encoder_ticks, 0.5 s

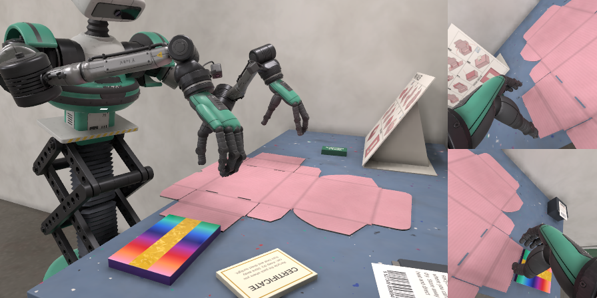R joints 93 24 -69 65 59 -78 26, 692 -122 887, -14 -10 -98, 97 18 -16, 48, tips 15 16 124, 21 78 126, 4 79 125, -12 80 122, -28 83 109. L joints 58 40 -24 100 35 -103 32, 585 295 889, -17 4 -98, -97 -21 16, 96, tips 15 12 123, 21 -106 124, 4 -106 125, -12 -107 122, -28 -104 102. Torso joints 169. Base. Camera 1134 -610 1089, -63 73 -25, 75 66 1
3106,2318,1261,2790,2714,1161,2343,48,15,16,124,21,78,126,4,79,125,-12,80,122,-28,83,109,2703,2505,1774,3188,2451,879,2410,96,15,12,123,21,-106,124,4,-106,125,-12,-107,122,-28,-104,102,169,0,0,2048

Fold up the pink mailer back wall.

3094,2200,1256,2550,2703,1259,2227,50,15,15,124,21,79,126,4,80,125,-12,80,122,-27,82,109,2698,2472,1738,3095,2409,953,2401,96,15,12,123,21,-106,124,4,-106,125,-12,-107,122,-28,-104,102,169,0,0,2048
